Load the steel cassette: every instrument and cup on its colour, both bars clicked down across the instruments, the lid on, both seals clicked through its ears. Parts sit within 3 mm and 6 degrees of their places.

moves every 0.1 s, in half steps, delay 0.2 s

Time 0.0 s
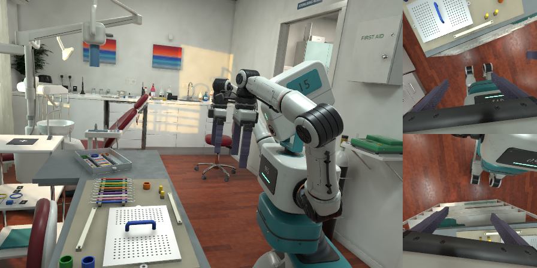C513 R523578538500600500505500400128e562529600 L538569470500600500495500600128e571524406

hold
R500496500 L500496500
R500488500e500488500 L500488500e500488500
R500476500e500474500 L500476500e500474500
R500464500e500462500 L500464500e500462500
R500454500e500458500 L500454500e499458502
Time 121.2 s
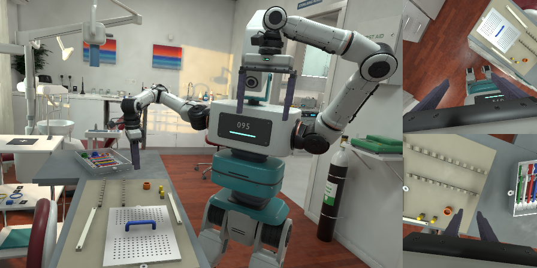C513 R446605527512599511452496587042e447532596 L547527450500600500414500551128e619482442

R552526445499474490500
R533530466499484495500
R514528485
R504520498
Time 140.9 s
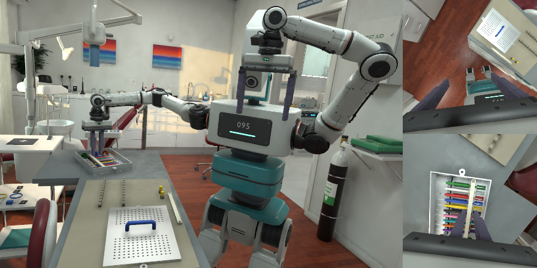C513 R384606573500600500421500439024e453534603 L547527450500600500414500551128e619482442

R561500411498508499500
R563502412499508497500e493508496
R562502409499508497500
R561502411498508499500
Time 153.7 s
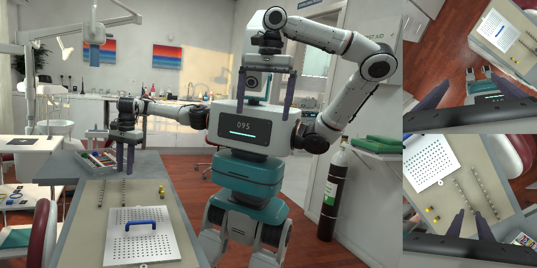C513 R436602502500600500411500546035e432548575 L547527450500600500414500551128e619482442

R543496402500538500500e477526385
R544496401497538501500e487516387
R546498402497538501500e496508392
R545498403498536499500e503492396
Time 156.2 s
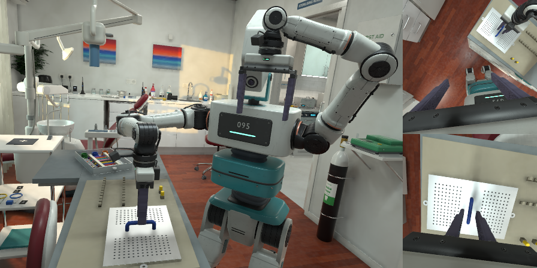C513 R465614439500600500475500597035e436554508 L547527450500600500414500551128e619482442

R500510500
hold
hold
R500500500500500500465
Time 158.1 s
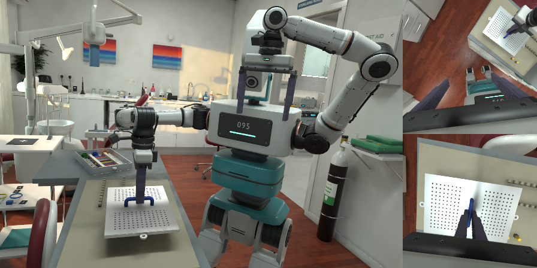C513 R459602455499600499471501596012e429549525 L547527450500600500414500551128e619482442

R462494604502492501500
R462494604502494501500
R461494603503494499500
R462494601503492499500
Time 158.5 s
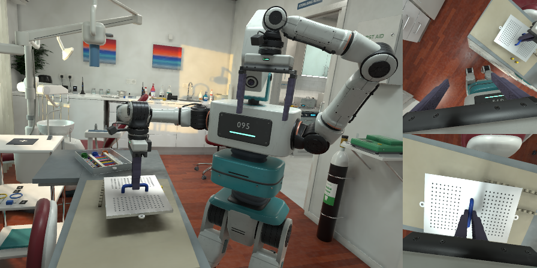C513 R450601477499600499465500594012e426549550 L547527450500600500414500551128e619482441

R462494601501492498500
R461494603500492500500
R462494604502494501500
R464494602502494501500
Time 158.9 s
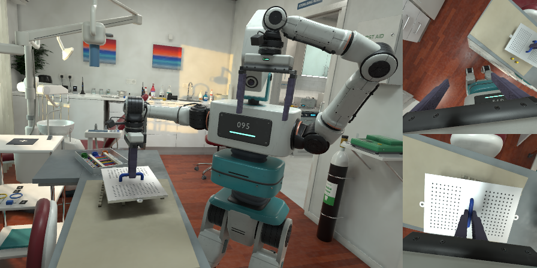C513 R442600499500600499459501591012e432546576 L547527450500600500414500551128e619482441

R462494601502492501500e562490594
R461494603502492501500e569494587
R461492603502494501500e571496576
R461492603502494501500e573494568
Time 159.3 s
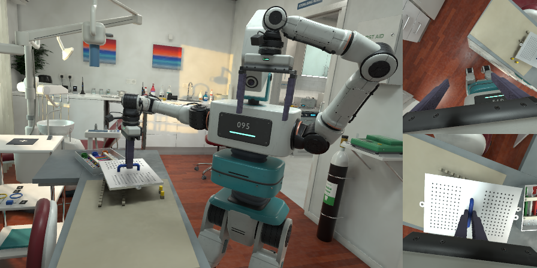C513 R434600522500600499454500589012e447543598 L547527450500600500414500551128e619482442

R462494601500492500500e572496558
R462494601500492500500e564500544
R462494601502494501500e558500535
R461492603502494501500e552504530
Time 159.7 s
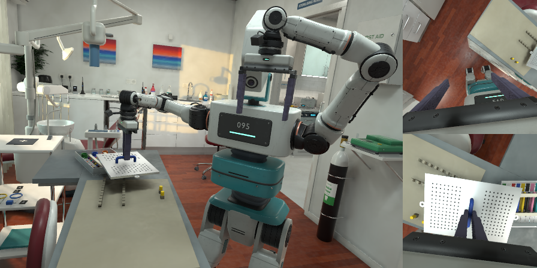C513 R424599547500600499448501585012e462543611 L547527450500600500414500551128e619482442

R461492603502492501500
R464494602502492501500
R464494602502494501500
R462492601502494501500
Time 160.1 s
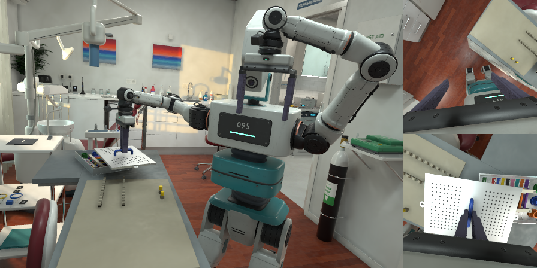C513 R417598566500600499443501582012e473543617 L547527450500600500414500551128e619482442

R460494600502492501500e511504505
R466508590502494501500
R471520574502496501500
R482524545503496502500
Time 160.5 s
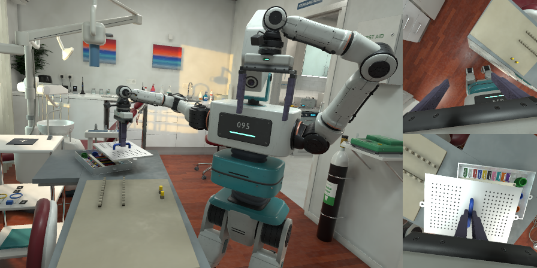C513 R408598590500600499439501579012e477544618 L547527450500600500414500551128e619482442

R492524516
R497516501
R499508497
hold
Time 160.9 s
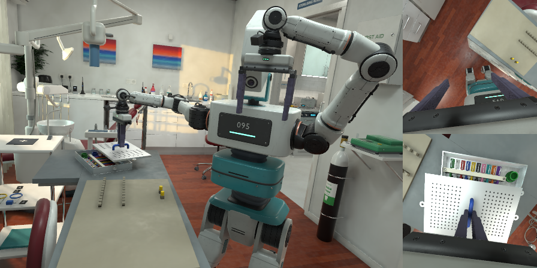C513 R406604597500600500437499578012e477544618 L547527450500600500414500551128e619482442

hold
hold
hold
R487496494
R470496488498500499500
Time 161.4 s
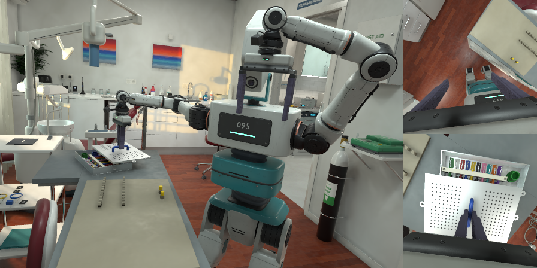C513 R405604596499600500437499578012e477544618 L547527450500600500414500551128e619482442

R443498479497500501500
R423498472e428504465
R422500471499500502500e428508461
R434504474
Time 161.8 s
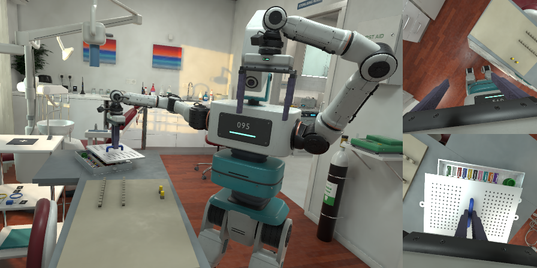C513 R394604593500600499437501578012e466544613 L547527450500600500414500551128e619482442

R462514486
R488522497
R499524502499500502500
R502518501
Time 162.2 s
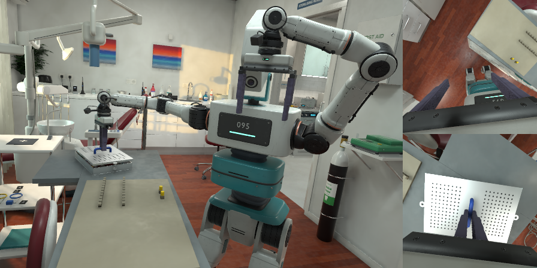C513 R385608589500600498437501578012e458545608 L547527450500600500414500551128e619482442

R500510500
R502508501500500500519
hold
R502502501
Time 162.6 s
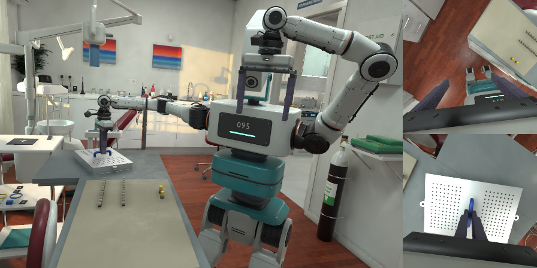C513 R385611589499600498437501578012e458545608 L547527450500600500414500551128e619482442

hold
hold
hold
R500488500
R500474500
